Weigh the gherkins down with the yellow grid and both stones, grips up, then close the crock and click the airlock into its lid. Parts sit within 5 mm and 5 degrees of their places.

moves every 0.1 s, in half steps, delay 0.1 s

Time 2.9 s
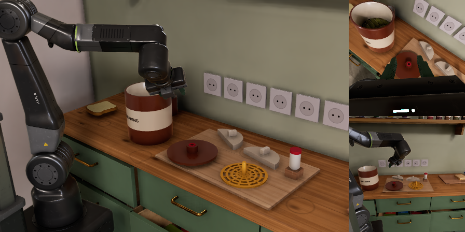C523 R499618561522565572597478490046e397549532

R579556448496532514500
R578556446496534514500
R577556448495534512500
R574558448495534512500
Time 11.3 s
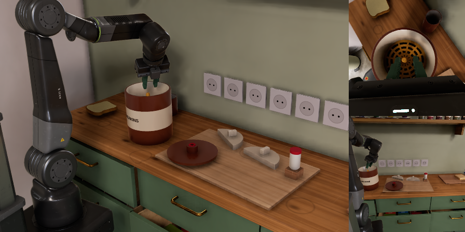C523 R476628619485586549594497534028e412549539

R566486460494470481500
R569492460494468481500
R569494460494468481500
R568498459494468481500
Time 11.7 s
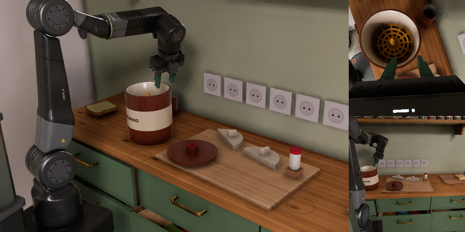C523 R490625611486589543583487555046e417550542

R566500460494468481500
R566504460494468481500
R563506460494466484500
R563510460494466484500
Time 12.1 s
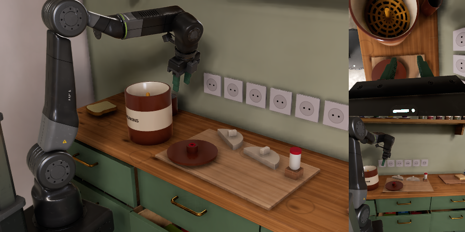C523 R504626602489593536565479573046e425551546

R565512461494466484500
R565514461492466485500
R563518460492466485500
R562522461492466485500
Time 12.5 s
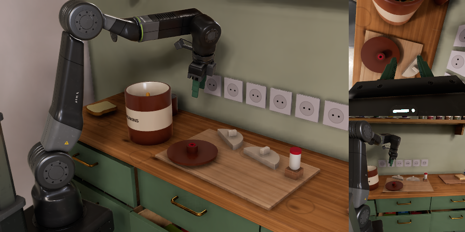C523 R519628594490595529542478588046e436554549

R562524461492466485500
R560526462492466488500
R560530462492466488500
R560532462492466488500
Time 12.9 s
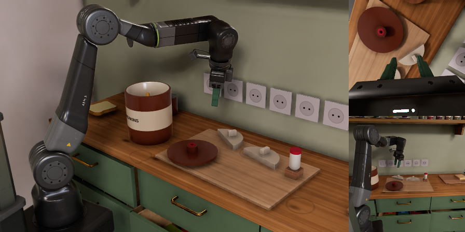C523 R532634586493597521516480597046e446559551

R560534462491464490500
R559536464491464490500
R557536462491466490500
R557534462492466491500
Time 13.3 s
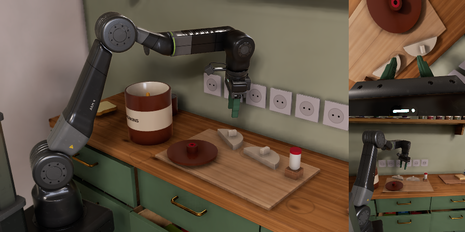C523 R546642578495599514489486598046e457565553

R557536462491464492500
R560538462491464492500
R559538464489464494500
R556542464489466494500
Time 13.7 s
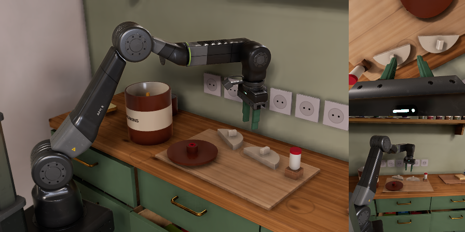C523 R559650570498600506463493592046e468572554

R548550470492470494500
R535556477495478497500
R519548486496488498500
R506536495
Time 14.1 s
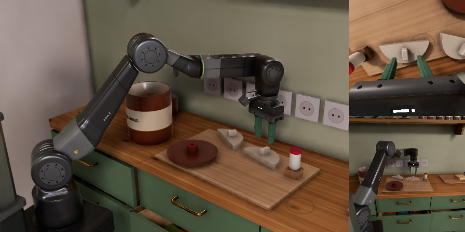C523 R568662564499600500445499584046e478581554

R497516500
hold
R497498500
hold
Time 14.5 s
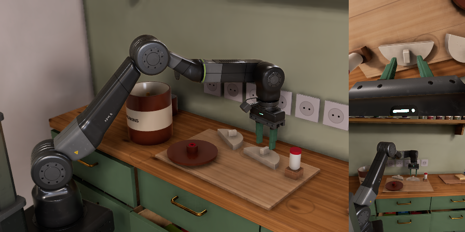C523 R569665564500600500445500583046e480582554

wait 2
R496496498
R493496498
hold
R497496500
hold
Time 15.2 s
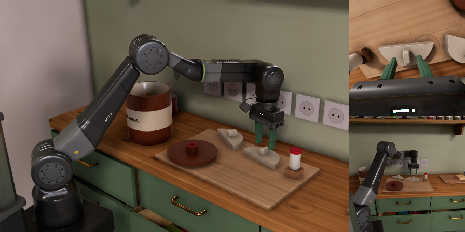C523 R568665564500600500445500583046e479582554

hold
R497514500
R499528499
R499530499
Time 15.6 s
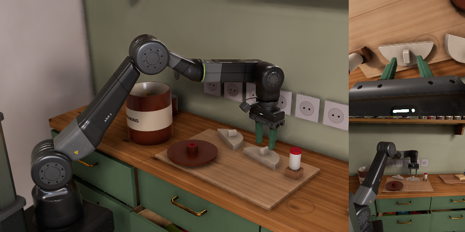C523 R569666564500600500445500583046e480582554

R499520499501500499460
R496510498500500500460
R497504500500500500460
R499500501500500500464
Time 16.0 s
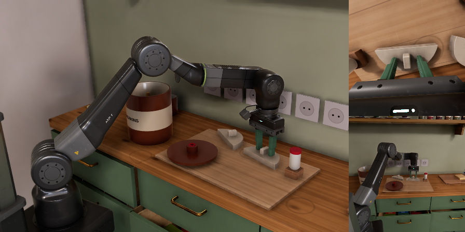C523 R569671564500600500445500583036e481584555

R497498500
hold
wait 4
R497476500500498500500
R493452501500496500500
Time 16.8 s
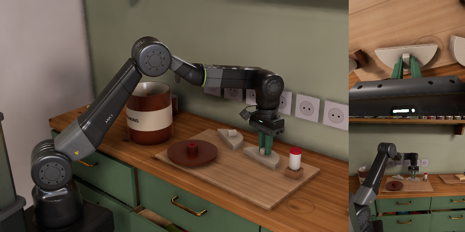C523 R569671564500600500445500583015e481584555

R483434505500486497500
R472430511500476497500
R464442516500468500500
R458456519500464500500
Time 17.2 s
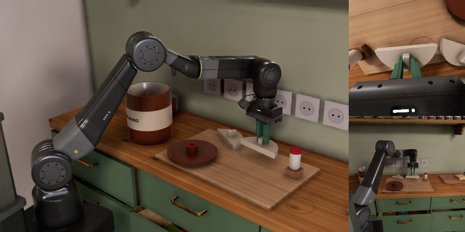C523 R566660565501600500437500577015e476579554

R456466520500462500500
R455468519500460500500
R455470519500460500500
R456470520500462500500
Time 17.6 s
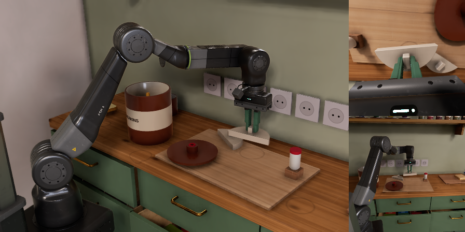C523 R557653569500600500418500557015e468572555

R456470520500462500500
R455470519500460500500
R455470519500460500500
R456470520500462500500
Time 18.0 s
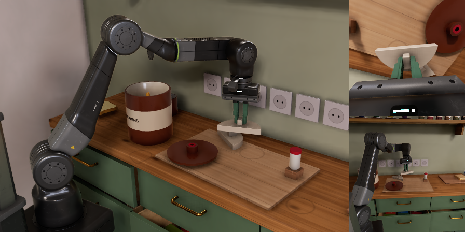C523 R549647574500600500405500531015e460567555

R456470520500462500500
R456470520500462500500
R455470519500460500500
R456470520500460500500
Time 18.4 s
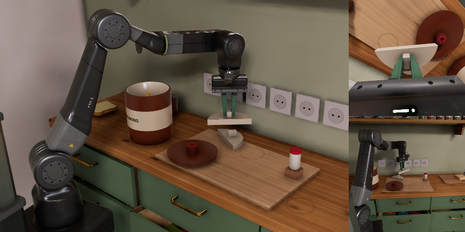C523 R540641578500600500400500502015e452562555

R455470519500462500500
R456470520500462500500
R455470519500460500500
R455470519500460500500
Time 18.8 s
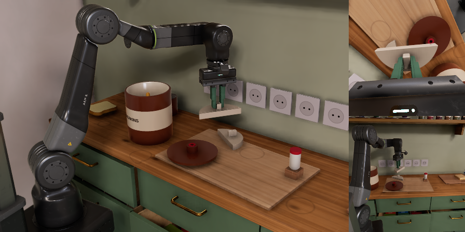C523 R531636582500600500404500473015e444559554

R455470519500462500500
R454470520500462500500
R455470521500462500500
R456472520500460500500
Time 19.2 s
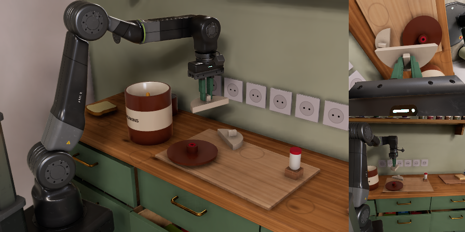C523 R522630587500600500415500447015e437556553

R455474519500460500500
R455474519500462500500
R455474519500462500500
R456478520500460500500
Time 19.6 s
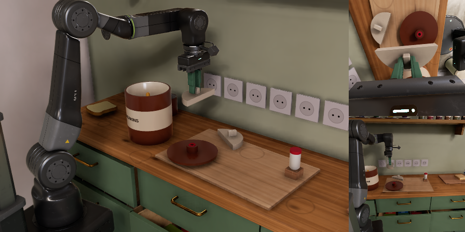C523 R513625591500600500434500425015e430553551

R455480519501460499500
R454482520500462500500
R454482520500462500500
R455484521500462500500
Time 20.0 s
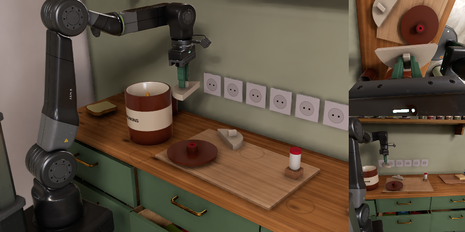C523 R504621595500600500459500409015e424552549

R454484520500460500500
R454486520500460500500
R454490520500462500500
R454492520500462500500
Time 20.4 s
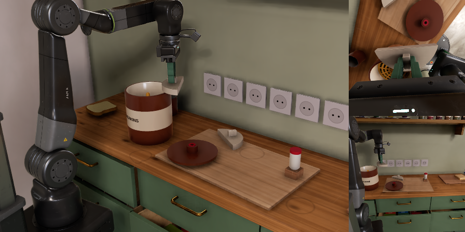C523 R494619600500600500487500401015e419550547

R454492520500460500500
R455494521501460501500
R454498520501462501500
R452500521500462500500
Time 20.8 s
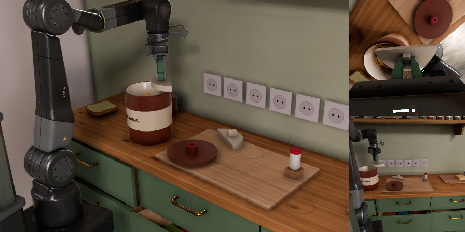C523 R485618605500600500516500401015e414550545

R452502521500462500500
R452504521500462500500
R456504520500464500500
R461504519500468500500
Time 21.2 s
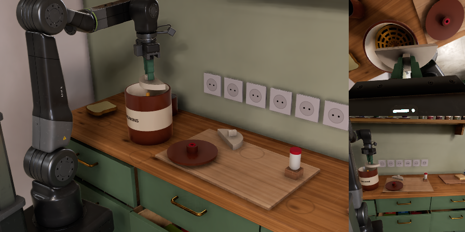C523 R475619609500600500543500410015e411549543

R471502512500476500500
R480500507501484501500
hold
R497498500500498500500
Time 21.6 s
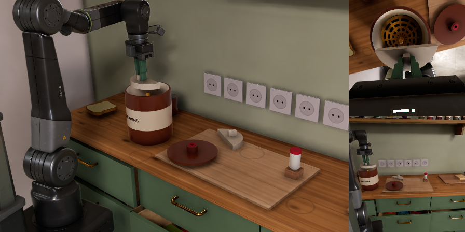C523 R468620613500600500560500420015e410549542

hold
hold
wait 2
R500498497
hold
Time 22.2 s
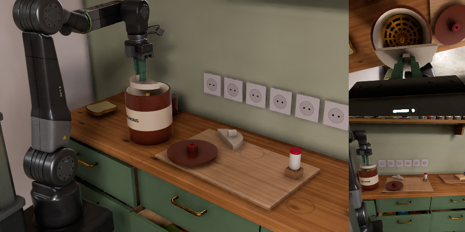C523 R468620613500600500560500420015e410549542

hold
hold
R488506505
R480516510
R483532507
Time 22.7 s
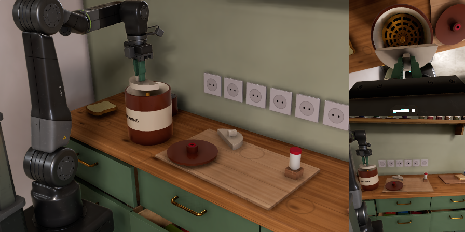C523 R467622613500600500560500420015e410549542

R491546502
R497554500
R499556499
R499548499
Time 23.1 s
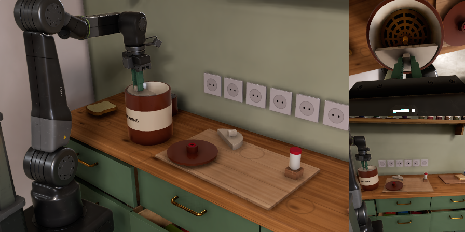C523 R465632614500600500560500420015e410549543

R499538499501500499500
R499528499
R499520499
R499508499
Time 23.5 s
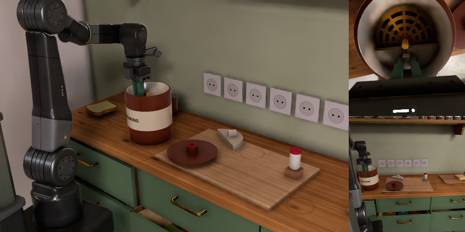C523 R465641614501600500560500420015e411549546

R499502499500500500513
hold
hold
hold
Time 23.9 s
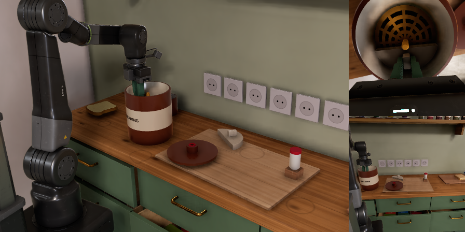C523 R465641614500600500560500420027e411549546

hold
hold
R500478500
R503456497
R513440494501502499500
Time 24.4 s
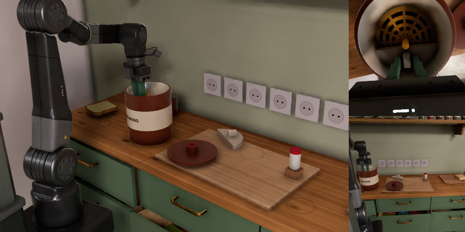C523 R465638614501600500560500420028e411549546

R529436490502504493518
R559448485504506486500
R585468478505510482500
R602484473507512478500
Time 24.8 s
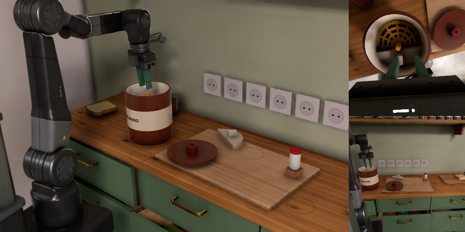C523 R474627612507600502557498418045e410549543

R609490472508514476500
R611500471511514474500
R611510471512514471500
R609522472512516471500
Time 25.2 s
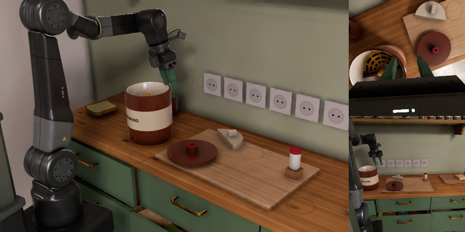C523 R497626606525597508548495413046e413549544

R605534473513516472500
R598550477514514471500
R589560477514514471500
R581572479516514473500
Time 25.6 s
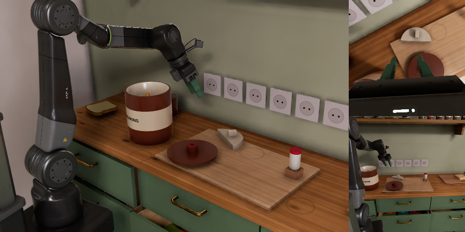C523 R519634601544589513537495407046e419550546

R573580483514512474500
R566582490512510481500
R558580496509506489500
R552572502504504499500
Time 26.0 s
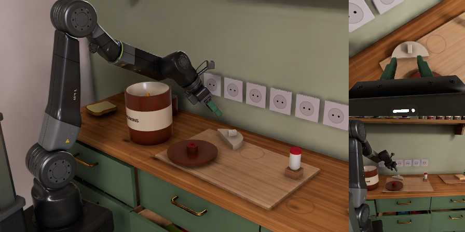C523 R535651598558580516529499404046e430553552

R548562506501502507500
R538544506500502508500
R524528506498500507500
R508510503498500504500
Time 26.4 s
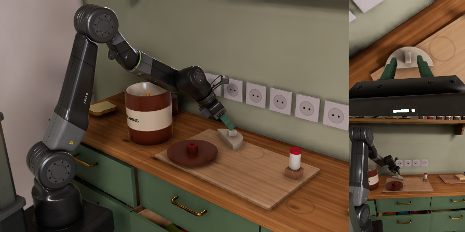C523 R544663599555582516527500404046e443560560

R501502501
hold
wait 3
R496496498
hold
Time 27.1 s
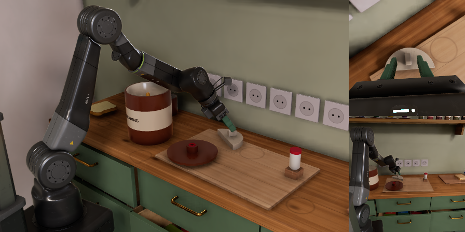C523 R545664599554583515527500404046e445561561

hold
hold
R504512499
R511526498
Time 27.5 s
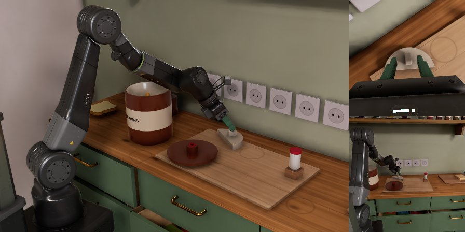C523 R545664599554583515527500404046e445561561

R513528499
R508522500500500500460
R503512500500500500460
R499504499500500500460
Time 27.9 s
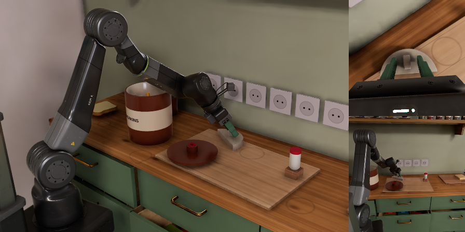C523 R548669599554583515527500404046e449563563

hold
R497498500501500499460
hold
hold
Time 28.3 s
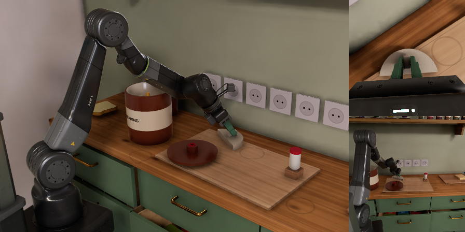C523 R548670599554583515527500404015e450564563

hold
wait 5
R497478500
R496456501500498500500
R486426505500496500500
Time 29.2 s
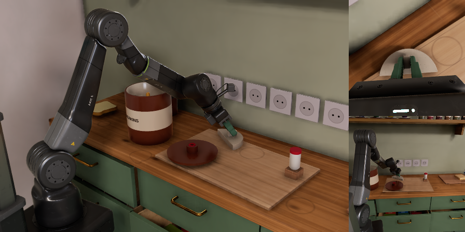C523 R548669599554583515527500404015e449563563

R473406508500496500500
R455402516501492499500
R444408521501488499500
R438412523500488500500
